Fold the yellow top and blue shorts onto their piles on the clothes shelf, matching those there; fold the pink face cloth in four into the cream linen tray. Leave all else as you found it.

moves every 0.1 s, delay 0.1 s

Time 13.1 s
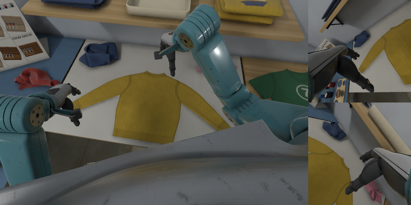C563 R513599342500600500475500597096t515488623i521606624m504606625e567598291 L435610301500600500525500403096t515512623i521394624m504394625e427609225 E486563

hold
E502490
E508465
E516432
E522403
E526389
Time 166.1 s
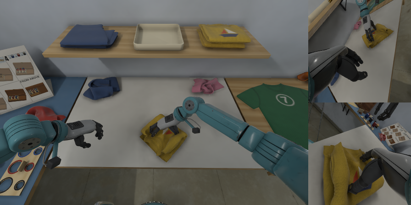C550 R513657333500600500400500496096t515492622i521606624m505606625e579591283 L443626309500600501436501423030t515475624i521431625m504430625e374574242 E500550

R503501501500509500500
R504501501500511500500m499500500
R506500502500513500500t501500500
R506500502500515501500
R506500502500517501500t502500500
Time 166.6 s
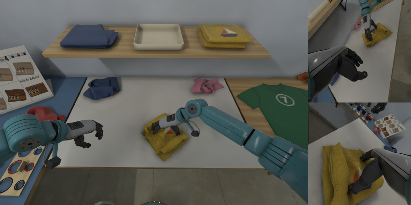C550 R515656334500600500401500512096t515492622i521605624m504606625e583592280 L443626309500600501436501423030t515475624i521431625m504430625e374574242 E500550

R505500502500518500500
R505500502500517500500
R505501501500517501500
R505500501500517501500
R505501501500517500500
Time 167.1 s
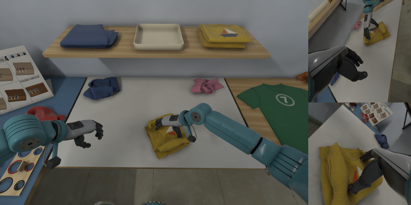C550 R518656334499600500411500545096t516492622i521605624m504606625e588595275 L443626309500600501436501423030t515475624i521431625m504430625e374574242 E500550

R504501502500517500500
R504500501500517500500
R504500501500517500500
R503501501500517500500
R503501501500517500500
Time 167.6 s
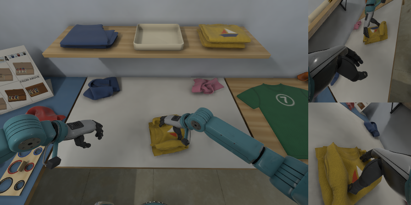C550 R520656335499600499428500570096t516492622i521605624m504606625e589598269 L443626309500600501436501423030t515475624i521431625m504430625e373574242 E500550

R503501500500517500500e496507490
R503501500500516500500t500500501
R503500501500514499500
R502501500500512499500
R501501500500509500500
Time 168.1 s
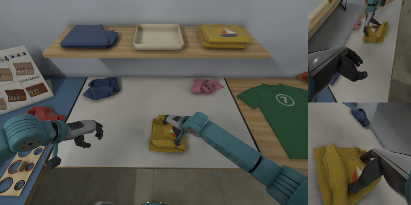C550 R521656336500600499451501587096t516492623i521605624m504606625e586602265 L443626309500600501436501423030t515475624i521431625m504430625e374574242 E500550

R501501500500507500500
R501500500501504500500
R500500500501502500500
hold
hold
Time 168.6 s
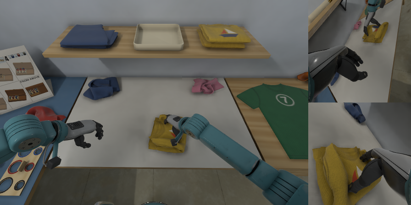C550 R522656336499600500459500591096t516492623i521605624m504606625e584604262 L443626309500600501436501423030t515475624i521431625m504430625e374574242 E500550

hold
Rm500500501
hold
hold
hold
hold
Rm500500499
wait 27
Rt501500499
hold
hold
hold
hold
hold
hold
hold
hold
hold
hold
hold
hold
hold
hold
R501501500500502500500
R502501500500505500500
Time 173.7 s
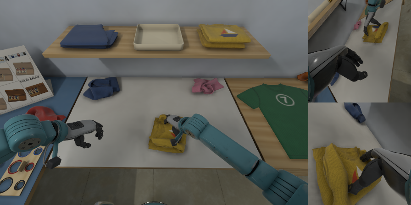C550 R522656336499600500459500591096t516492622i521605624m504606625e584604262 L443626309500600501436501423030t515475624i521431625m504430625e374574242 E500550

R502500500500507500500
R503500500500509500500
R503500501500511500500
R504501501500512500500
R505501501500514499500
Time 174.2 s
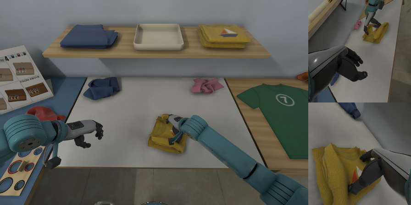C550 R523656336499600500469500595096t516492622i521605624m504606625e582606260 L443626309500600501436501423030t515475624i521431625m504430625e374574242 E500550

R506500501500516499500
R506500501500517500500
R506500501501517500500
R506500501501517499500
R506500501500517499500
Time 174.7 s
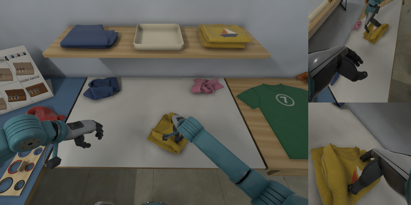C550 R526656336499600499496501600096t516492622i521605624m504606625e576609257 L443626309500600501436501423030t515475624i521431625m504430625e374574242 E500550

R506501501500516499500e489502499
R507501501500516500500e494500503
R507500501500517500500m499500500e496499506
R506500501500517500500m499500501e493499505
R506500501500516499500e489500503
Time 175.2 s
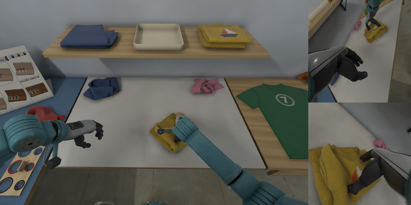C550 R530656337500600500529501596096t516492622i521605624m504606625e571610257 L443626309500600501436501423030t515475624i521431625m504430625e374574242 E500550

R507500501500516499500e487501502
R507500501500517500500
R508501502500517500500
R507500502501517500500
R507500501500516499500m500501499
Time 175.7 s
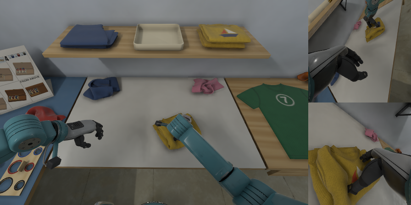C550 R533656337500600499556501583096t516492622i521605624m504606626e565610259 L443626309500600501436501423030t515475624i521431625m504430625e374574242 E500550

R507500501500515499500m501501499
R506501501500513500500
R506500501500512500500
R505500500500510500500
R504500500500507499500
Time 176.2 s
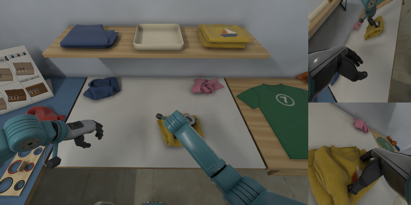C550 R537656338500600500576500565096t516492622i521605624m505607625e559609260 L443626309500600501436501423030t515475624i521431625m504430625e374574242 E500550

R502501500500505500500m499500500
R501500501500503500500
hold
hold
Rm500499500
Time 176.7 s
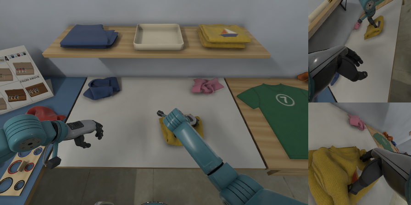C550 R538656338500600500581500559096t516492622i521605624m504606625e557609261 L443626309500600501436501423030t515475624i521431625m504430625e374574242 E500550

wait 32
R500493500t499510504i500493501m500497500 L503500500500501500500
R500485500500498500500t499517503i500487501m500491500 L506500500
R501477500500497500500t499516502i500485501m500487500 L509500500500501500500
R501474500500496500500i500487500m500488500e508499504 L511500500500502500500
R500475500500493500500t500506499i500487500m500488500 L514500500
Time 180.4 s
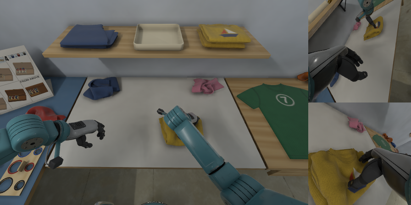C550 R538652338500600500580500560079t515504625i521595625m504600625e558609261 L444626309500600501435501424030t515475624i521431625m504430625e375576243 E500550

R501480499500490500500t500506499i500487500m500488500 L517500501499502500500
R506483496500486500500t500507499i500488500m500488500 L519500500499503500500
R510485493500483500500t500509500i500495500m500488500 L521500500500503500500
R514487489500481500500t500504500i500495500m500490500 L522500500500503500500
R517489486500481500500t500505500i500495500m500499500 L522500500500503500500
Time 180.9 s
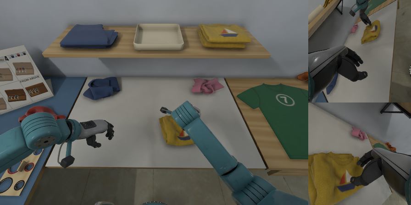C550 R540640336500600500565500576044t515517624i521574625m504578625e567609260 L454626309500600500432500427030t515475624i521431625m504430625e380583248 E500550

R520490485500481500500t500499500i500499500m500499500 L522500500500503500500
R521491484499481500500t500501500i500499500m500499500 L522501500500503500500
R521494483499481500500t500507499i500495499m500495499e541491482 L522501500500503500500
R520496484500481500500t500502500i500500501m500498500 L522502500500503500500
R519497485500482500500t500503500i500499500m500499500 L522502499500503500500
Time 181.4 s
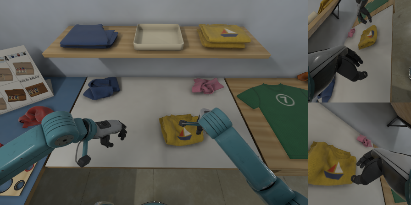C550 R550635328500600500535500594035t515521624i521570625m504573625e586608251 L465627309500600500428500431030t515475624i521431625m504430625e389590253 E500550

R517498486500482500500t500498500i500503500 L522503499500503500500
R516499487500481500500t500499500 L522504500500503500500
R515500488499481500500 L522504500500503500500
R515501488499481500500 L521504500500504500500
R515500488500481501500 L520505501500504500500
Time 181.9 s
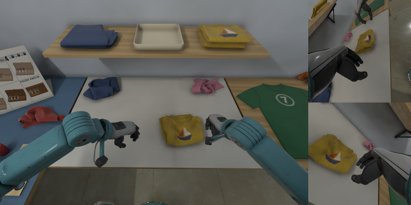C550 R559634321501600500501500600035t515522624i521572625m504572625e605599241 L477628309500600500424499435030t515475624i521431625m504430625e398596258 E500550

R514500488500481501500 L519506503500503500500
R514500489500482500500 L519506505500503500500
R513500490500484500500 L518506507500504500500
R511500491500485500500 L516506507
R509500492499487501500 L513506506500503499500
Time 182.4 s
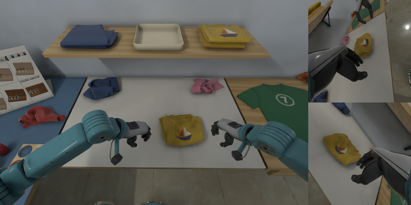C550 R566634315501600501469500595035t515522624i521572625m504572625e620585236 L487631311499600499420499440030t515475624i521431625m504430625e406599263 E500550

R508500493499489500500 L510505506
R506500495500492500500 L508504505501502500500
R504500496500494500500 L506503504
R503500498
R501500499500499500500
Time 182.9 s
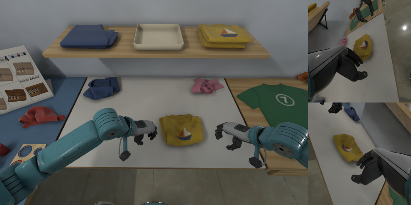C550 R570634312500600500453500588035t515522624i521572625m504572625e627575235 L492634314500600500418500443030t515475624i521431625m504430625e411600266 E500550

R500500500 L500500500
hold
hold
R502502502500497500500 L500501504500501500500
R504503504500495500500 L499502508500503500500
R506504507500492500500 L499503512500504500500
